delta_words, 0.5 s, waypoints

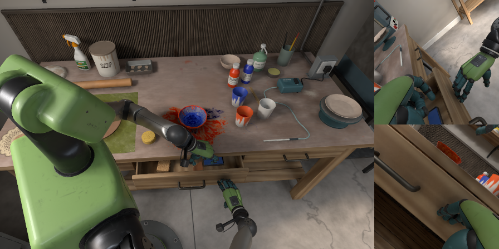R 178 1021 408, -13 86 49, -21 -51 83, 96, tips 15 -12 123, 21 106 124, 4 106 126, -12 104 122, -28 104 102. L 74 820 461, 0 100 1, -100 0 -8, 40, tips 15 -9 116, 15 -85 117, 6 -43 74, -10 -40 66, -21 -39 60. Camera 1036, 0 77 64, 100 -1 0

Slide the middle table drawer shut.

R left 6 away 82 tipaway 0t500500500m500501500r498509498 L down 1 tipaway 0 close 1t500499500i500500500m500500500r500500500l500500500
